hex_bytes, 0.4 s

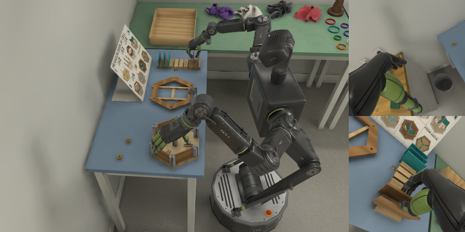R 89 1273 1657, 0 100 0, -100 0 8, 15, tips 15 32 124, 24 62 126, 7 62 125, -10 40 66, -22 40 59. L -36 920 688, 1 100 0, 100 -1 9, 96, tips 15 12 123, 21 -106 124, 4 -106 125, -13 -107 122, -28 -104 102. Base. Camera 2207, -2 75 67, 100 3 0

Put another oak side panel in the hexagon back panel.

80C8237EF80180181DEE07FD8457F98007C18008007CF801800800800800800800800800800800800800000800800800800800800800800800800800800800800800800800800
